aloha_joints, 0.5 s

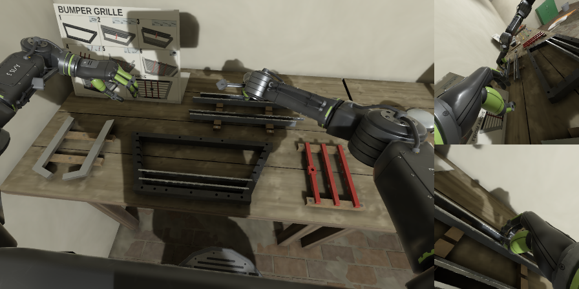R joints 73 13 -89 63 28 -54 70, 683 -41 29, 22 -1 -97, 97 1 22, 0, tips 16 41 123, 28 54 125, 4 55 124, -10 40 61, -21 40 56. L joints 68 50 -63 44 -45 88 88, 547 339 118, 6 -42 -91, -15 89 -42, 39, tips 15 -20 124, 24 -74 125, 7 -74 125, -10 -40 66, -22 -39 59. Torso joints 449. Base. Head 6 55. Camera 95 10 547, 57 6 -82, 11 -99 0
[1.187, 0.875, -1.095, 0.773, -0.783, 1.536, 1.532, 0.41, 0.015, -0.020, 0.124, 0.024, -0.074, 0.125, 0.007, -0.074, 0.125, -0.010, -0.040, 0.066, -0.022, -0.039, 0.059, 1.266, 0.219, -1.549, 1.093, 0.497, -0.947, 1.225, 0.00, 0.016, 0.041, 0.123, 0.028, 0.054, 0.125, 0.004, 0.055, 0.124, -0.010, 0.040, 0.061, -0.021, 0.040, 0.056, 0.449, 0.000, 0.000, 0.000, 0.106, 0.961]

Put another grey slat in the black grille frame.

[1.187, 0.877, -1.095, 0.777, -0.783, 1.535, 1.532, 0.41, 0.015, -0.020, 0.124, 0.024, -0.074, 0.125, 0.007, -0.073, 0.125, -0.010, -0.040, 0.066, -0.021, -0.039, 0.059, 1.299, 0.234, -1.526, 1.136, 0.528, -0.991, 1.198, 0.00, 0.020, 0.076, 0.102, 0.019, 0.037, 0.116, 0.005, 0.038, 0.115, -0.010, 0.041, 0.058, -0.021, 0.040, 0.053, 0.449, 0.000, 0.000, 0.000, 0.106, 0.961]
